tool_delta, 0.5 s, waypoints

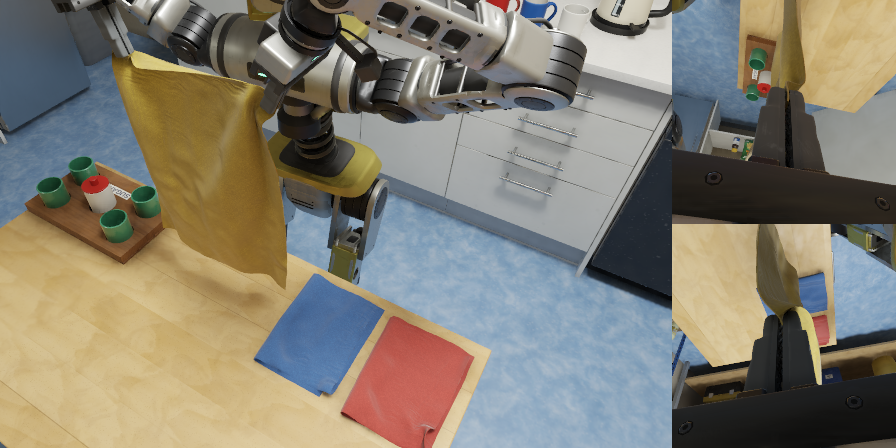R -324 389 742, 23 96 -13, 51 0 86, 2. L -83 390 601, -40 89 24, -50 0 -86, 2. Base. Camera 1691, 1 72 69, 100 -1 0

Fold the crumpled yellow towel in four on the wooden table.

R500500500500500500498 L500500500500500500498 B500500483
